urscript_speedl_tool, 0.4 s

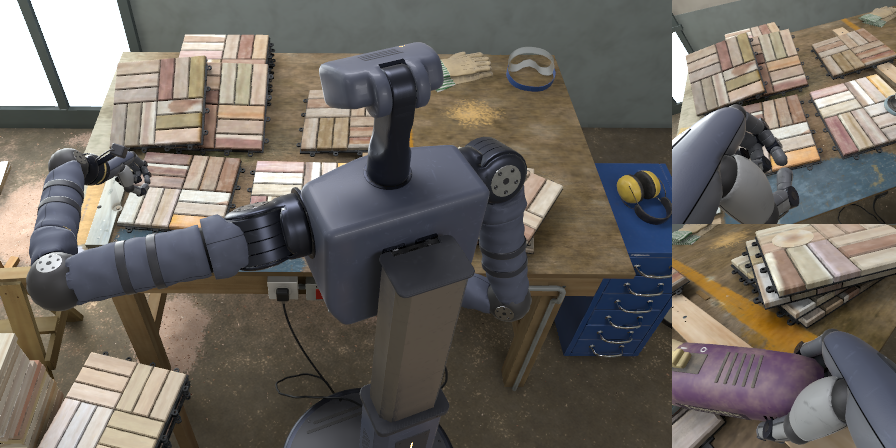R 114 1307 1097, -34 75 57, 90 9 42, 39, tips 15 12 127, 20 73 125, 3 59 126, -12 58 122, -27 61 109. L -416 1056 1041, 47 88 1, 2 0 -100, 0, tips 18 -37 106, 19 -56 108, 6 -44 74, -10 -40 66, -21 -39 60. Base. Camera 1380, 0 75 66, 100 -1 0

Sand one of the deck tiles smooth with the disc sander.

speedl(in_tool([0.053, -0.121, 0.067, 0.17, -0.04, -0.21]), a=5) # right
rq_move(193) # right
set_thumb([0.000, 0.000, 0.000]) # right
set_index([0.000, 0.000, 0.000]) # right
set_middle([0.000, 0.000, 0.000]) # right
set_ring([0.000, 0.000, 0.000]) # right
set_little([0.000, 0.000, 0.000]) # right
speedl(in_tool([0.000, 0.000, 0.000, 0.00, 0.00, 0.00]), a=5) # left
rq_move(255) # left
set_thumb([0.000, 0.000, 0.000]) # left
set_index([0.000, 0.000, 0.000]) # left
set_middle([0.000, 0.000, 0.000]) # left
set_ring([0.000, 0.000, 0.000]) # left
set_little([0.000, 0.000, 0.000]) # left
set_base([0.000, 0.000, 0.000])
